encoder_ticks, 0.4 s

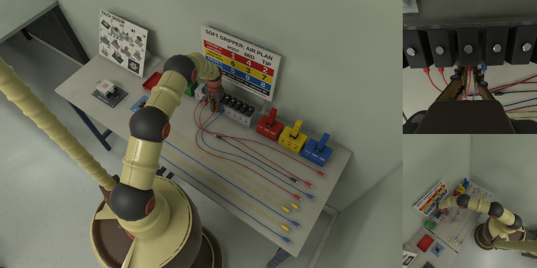R joints -34 56 24 61 0 38 16, 617 400 900, 0 0 -100, 32 -95 0, 12. Torso joints 427. Base. Camera 109 -364 2135, 24 47 -85, 81 -57 -9
1658,2684,2325,2744,2046,2484,2229,12,427,0,0,2048

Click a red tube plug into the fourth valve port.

1658,2684,2324,2744,2045,2485,2230,27,427,0,0,2048
